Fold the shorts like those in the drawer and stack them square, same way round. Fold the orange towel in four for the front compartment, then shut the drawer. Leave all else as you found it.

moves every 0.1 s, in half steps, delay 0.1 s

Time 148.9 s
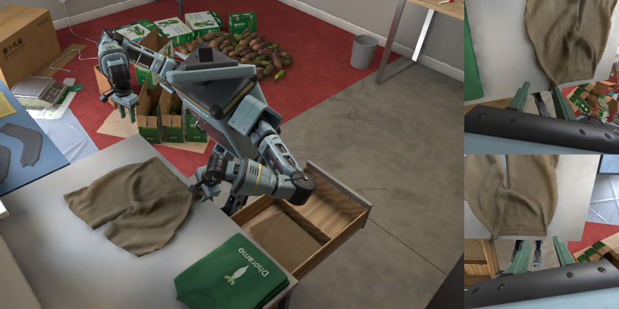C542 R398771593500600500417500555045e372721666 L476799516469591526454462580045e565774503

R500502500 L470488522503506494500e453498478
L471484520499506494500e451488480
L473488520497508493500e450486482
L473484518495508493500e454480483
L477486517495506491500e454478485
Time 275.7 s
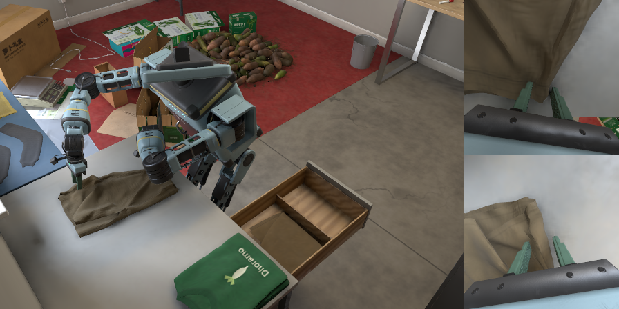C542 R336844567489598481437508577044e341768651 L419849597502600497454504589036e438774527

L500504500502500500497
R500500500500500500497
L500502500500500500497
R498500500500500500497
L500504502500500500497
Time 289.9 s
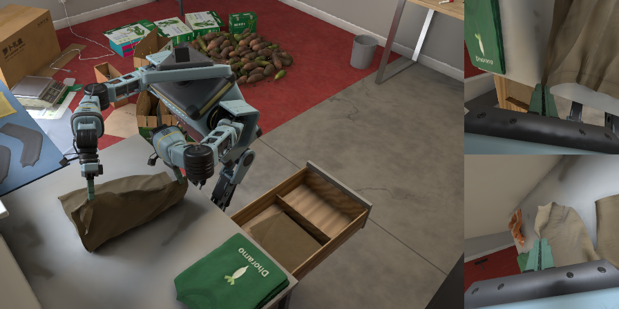C542 R381788497509575435457562566002e365753609 L456811542533590471452543576003e479739498

R487506516 L492506515498500498500
R489508518 L489508517
R486510522e481496519 L489508518498500500500
R484510526500498498500 L486508522
R481510527 L486508524498500500500
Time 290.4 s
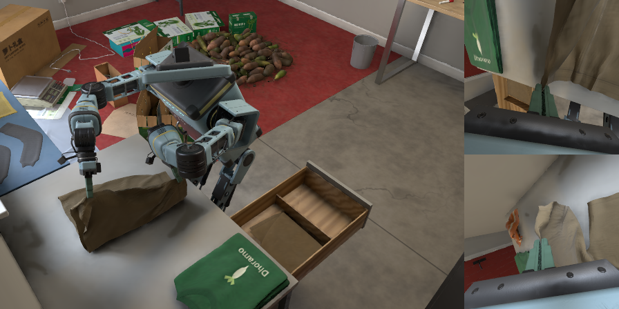C542 R378790501510576436457561566002e361754613 L453813547534589470452544576003e472740501

R481514529502498498500 L484510524
R479512529 L484512526498500500500
R479512533502498498500 L483512528496500497500
R478516535501498496500 L481514529
R476520539501498496500 L479514531496500499500
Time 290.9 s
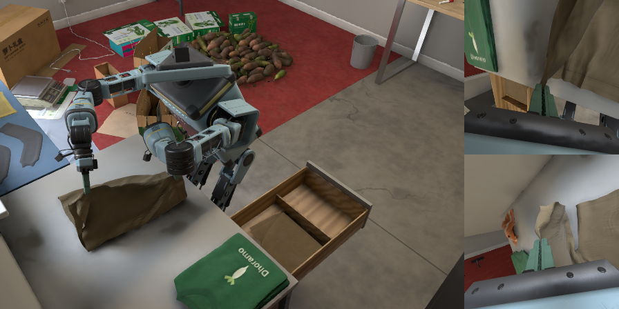C542 R373793509512577437456561566002e355756620 L449816553535588468453546575003e461742506

R476522539 L481514531
R476524539502498498500 L483516530498500500500
R476528539503498496500e480512539 L483518528498500500500
R474530538501498496500 L484518526496502499500
R473528540499498496500 L483516528
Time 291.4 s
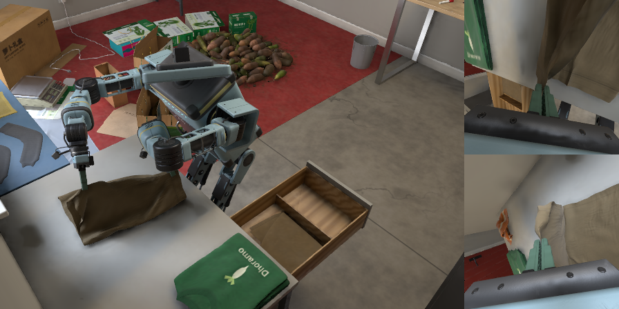C542 R367799520515577438457561566002e349760630 L444820561535587466453548574003e451745514

R473530540501498496500 L483518528498500500500
R474528538500498498500 L483518528496500499500
R476530539500496498500 L484518526
R476530539501496496500 L484516526
R476530539501498496500 L486518526498500500500
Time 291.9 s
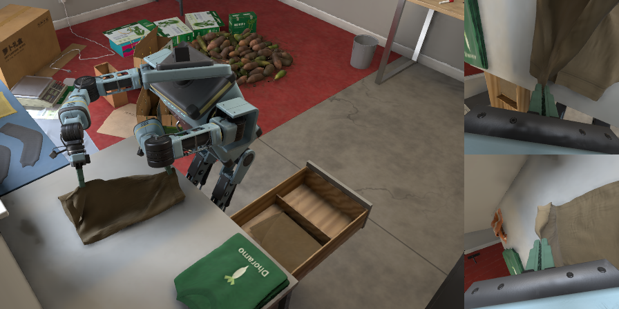C542 R360807531518577438457563565002e344766641 L439825569536586463454551573003e442749522

R476534537e490514537 L486520524496500499500
R476536537501498496500 L486520522496500499500
R476538535 L486520522496500497500
R479540533500498498500 L489522520
R479542533498498498500 L491524521498502500500
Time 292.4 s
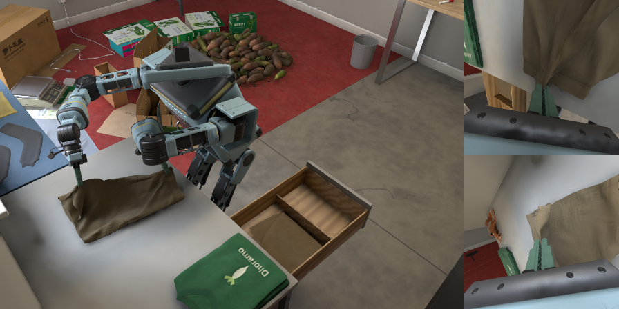C542 R354817541522576439458564565002e342771651 L435830575537584460454553571003e436753529

R477542533499498496500 L489522518498502500500
R479544533 L489522518496500497500
R479542533500498498500 L489524520
R479540533500498498500 L489522518498500500500
R479538531e500512524 L491520517498500500500e486508526
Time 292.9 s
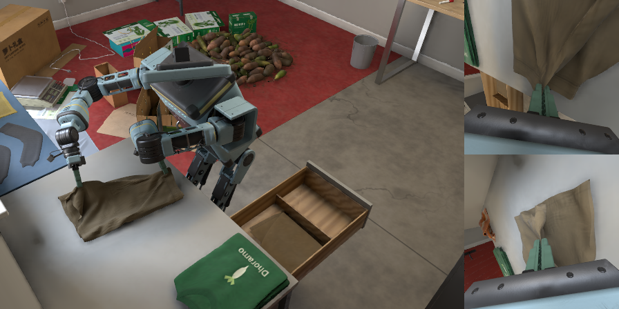C542 R348828549525576439458565564002e342778659 L433837580538583458456556570003e432759536

R484534526500500498500 L491518517498500500500e488508526
R484528522 L492514515498500500500
R487524518500498498500 L494512511
R489522517 L494510509
R492520515 L494510509498500500500
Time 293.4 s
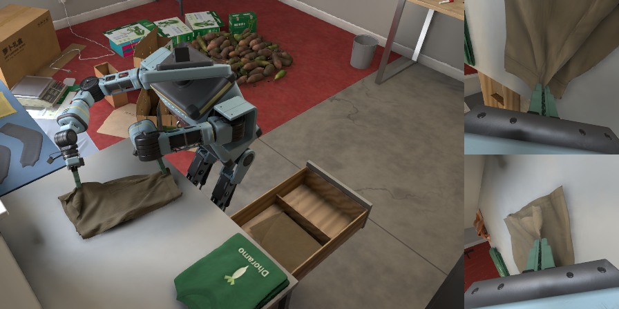C542 R344837556527575440458565563002e342781664 L430841584538582457456557569003e429762542

R492518513 L495508507
R492516511 L495506507
R492514511 L497506508e500520502
R494512509 L497506506500500498500e502528498
R495510507 L497504504e502526498
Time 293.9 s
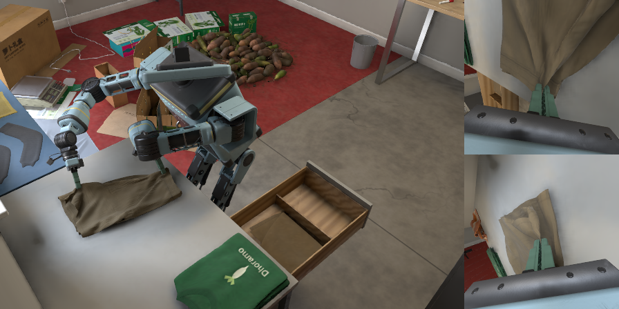C542 R342841560527575440458565563002e342784666 L429843586538581456456558569003e428765544

R495508505 L497504504e500514502
R497508506 L497504504e499508504
R497502504
hold
hold
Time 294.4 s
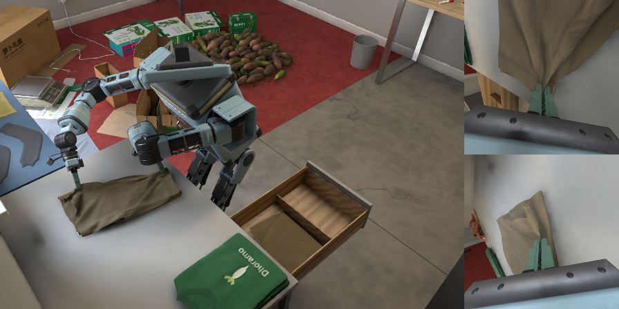C542 R341843561527575440458565563002e343784667 L428844587539581456457558569003e428768544

hold
R497500506 L497500504
R494500509 L494498509
R492500511 L494498511502500502500e500510502
R492500511 L494498509e500514500
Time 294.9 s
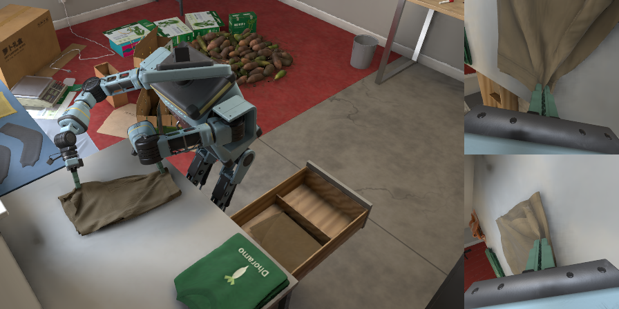C542 R340843562527575440458565563002e343784668 L428844588539581456456558569003e428768545

L497500504
hold
hold
hold
R500500500500500500513 L500500502500500500513
hold
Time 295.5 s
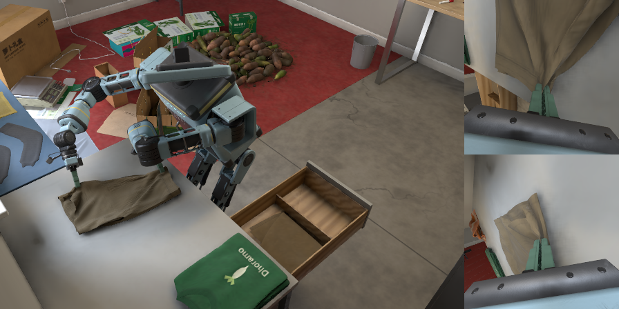C542 R339843564527575440458565563002e342785669 L427844589538582457456557569003e428770545

L500500500
hold
hold
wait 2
R499496504502500500530 L498494502502500500540
R497490508 L497488506504500503500
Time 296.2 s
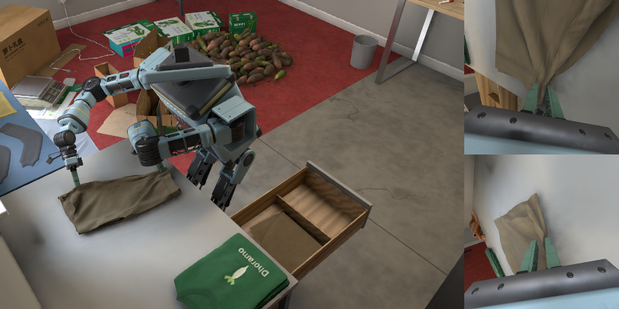C542 R339843564527575440458565563015e342785669 L427844589538582457456557569016e428770545

R492482509504500503500 L495482507505500505500
R490478513503500505500 L494478509507502505500
R490472515505502505500 L493470505509502508500
R490470515507502507500 L492462497513500508500
R489470502510500512500e493466493 L496456477519500509500
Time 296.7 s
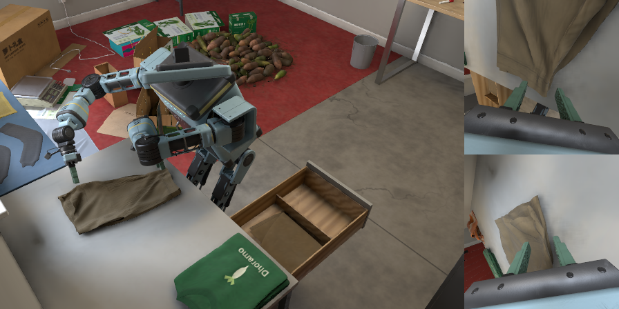C542 R337839567525578442457562566045e342781672 L426839591534586461454551573056e429767543

R491478492514500516500 L501452458522500512500
R495480481517500519500 L501450445524498512500
R495482479519500521500 L501450445524498512500
R491480478519500523500 L501448445524500512500
R491482480517498523500 L502448448524500512500
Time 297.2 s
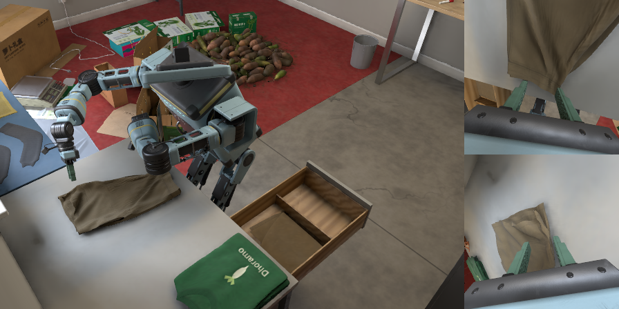C542 R335832564512588453449546573045e340773665 L425826580524595480449530581056e441759522

R493482479517498521500 L502450448524498512500
R493482479517500521500 L502452450525498510500
R495484483515500519500 L501458456521500509500
R496488487512500514500 L500466464517500509500e560488465
R495490491508500511500 L500474474513500506500e547490475
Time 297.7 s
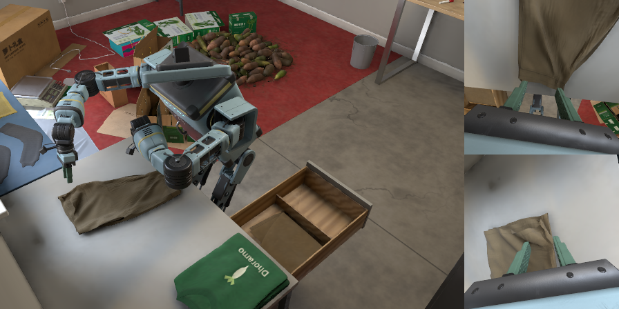C542 R333827559494594467441524578045e341766653 L426813567514599502447506584056e462756503

R495492491507500509500 L499480480510500504500
L500490490
hold
hold
hold
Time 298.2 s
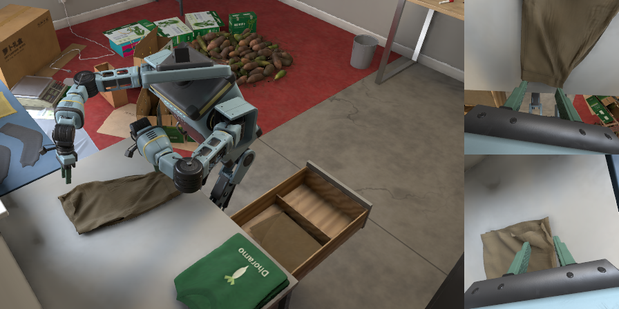C542 R332826557488595472440516579045e342764649 L425808562510599509447498585056e469755499

hold
B497501500
B487505500
B473511500
B459516500
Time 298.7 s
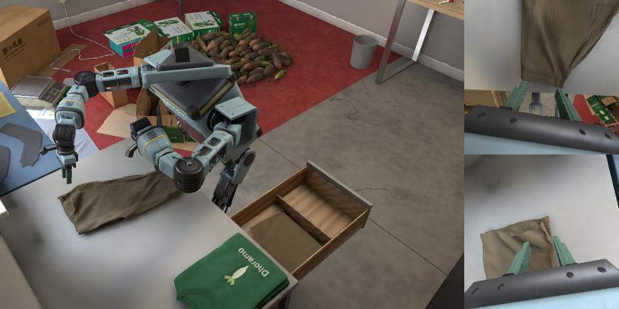C542 R333826558489595472440516579045e344764650 L426809563511599509447498585056e471755500

B450519500
B446521500
B446521500
B451519500
B460516500
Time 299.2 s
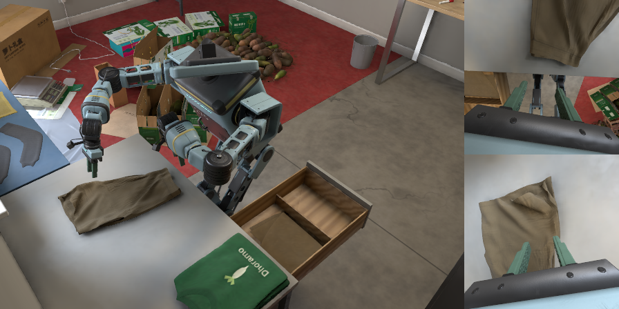C542 R360826567488595472440516578045e369764659 L453808573510599509447498585056e497755509

L498500500 B472511500
B486505500
hold
hold
hold
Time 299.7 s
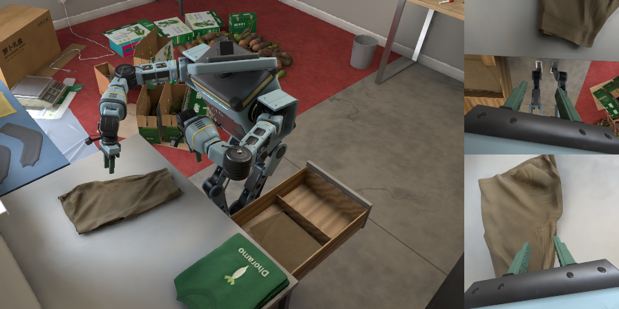C542 R373825572488595472440516578045e383764664 L467808578510599509447498585056e510755514

hold
hold
L500500500
hold
hold
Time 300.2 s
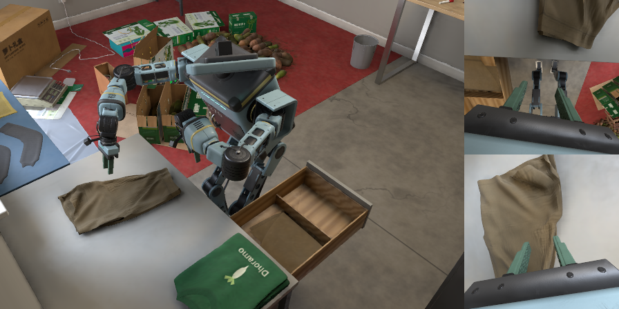C542 R372826572488595472440516578045e382764664 L466808577510599509447498585056e510755514

hold
R506500503500496500514 L498502498500504500504
R511500506502492502500 L497502495500510502500
R515498506504488503500 L495504493499512504500
R519498507504486503500 L493504491499516504500
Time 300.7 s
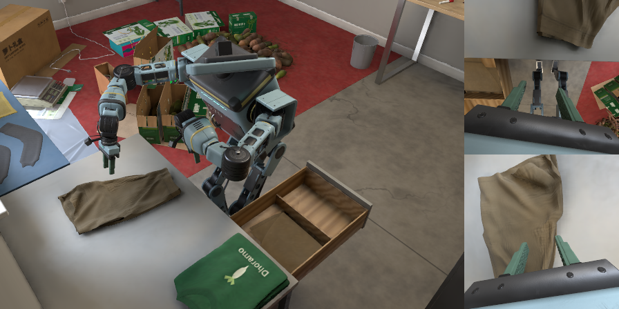C542 R374826573489595472438515577059e382764665 L466809577510599509450498586060e510755514

R525498510504482503500 L492506489499520504500
R526498512504480503500 L492508487499522504500
R530498513506476503500 L490508486499524504500
R534498516506474503500 L488510484501528506500
R538498516505470505500 L487510482501530506500
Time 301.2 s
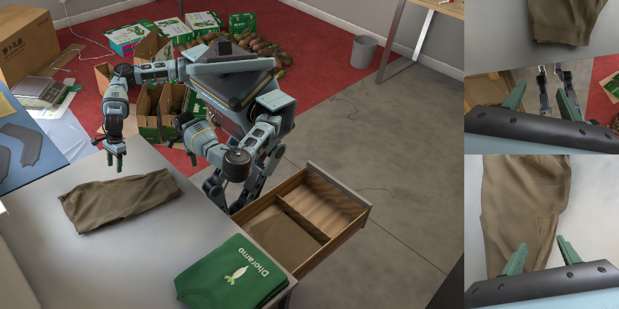C542 R380825575491596474425511565059e382764666 L464810574508599506466497594060e511757514

R542496519507468505500 L487510482499532506500
R544496519507468505500e499486504 L487510482499536508500
R546498519507466505500 L485512479499536508500
R546498519507466505500 L485512479499536508500
R546498519508466503500 L485514479501536508500e511504496
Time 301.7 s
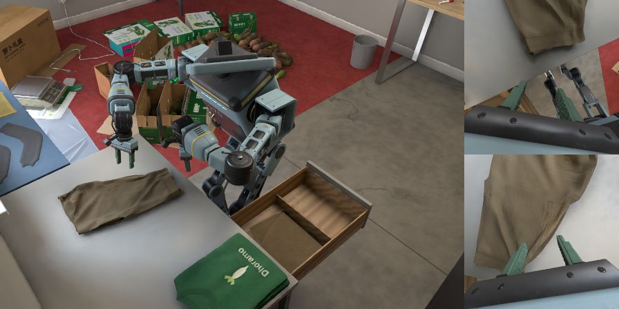C542 R391824580494597477409504541059e381761668 L460813569503600504497496600060e513759513

R546496519508466503500 L485512479501536508500
R546498519507466505500 L485512479499536508500
R546502517507466505500 L484514483499536508500
R544506515507468505500 L486518488499536508500
R542510513506468503500 L485522492497534506500
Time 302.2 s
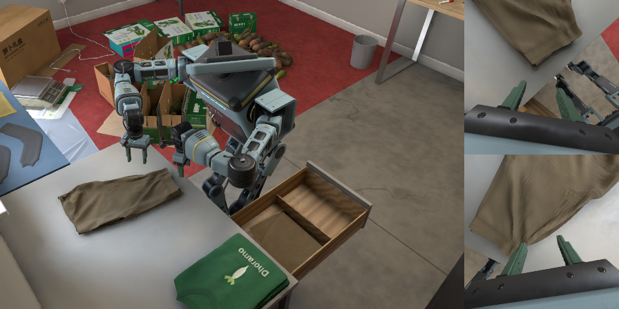C542 R403824585496598482401498511059e381760668 L456817563497600504531497595060e515761511

R541514511504470503500e502498490 L485524494497532506500
R539518508504470503500e502498488 L485526495497532506500
R539516508504470503500 L484528497497532506500
R539516508504472503500 L484526497495532503500
R539518508504474503500 L486526498495530503500
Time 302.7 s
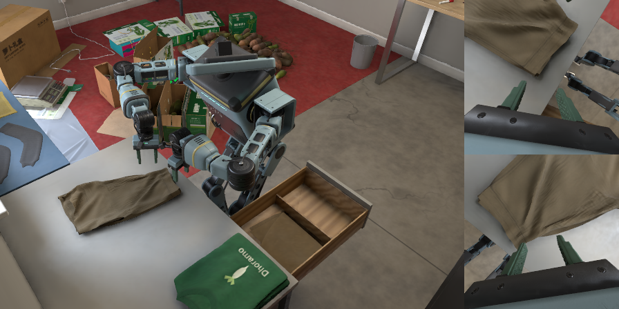C542 R414827588498599485402495482059e382760665 L452823562493600502559502581060e515765512

R535516508502474502500 L486524498497528506500e498506502
R533514507502476502500 L488522498497526506500e498504502
R529512507502478502500 L488518498497524504500
R526512504502482500500 L492518499498520502500
R522510503502484500500 L492516499499516504500
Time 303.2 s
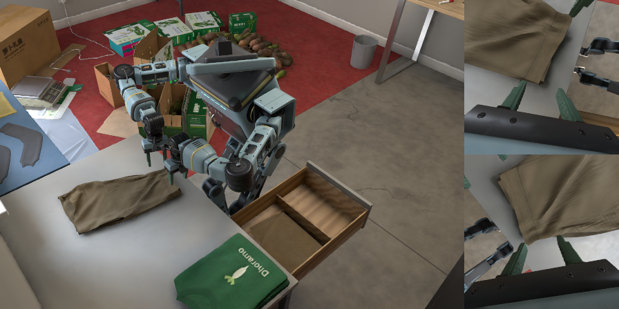C542 R424831590499599487409493460059e383762661 L449830561490600501577507563060e513767513

R520508503502486500500 L492512499499514504500
R515506505502488502500 L494510499498512502500
R512504504502492502500 L496508499498510502500
R508502501 L498504500500506500500
R504500501500498500500
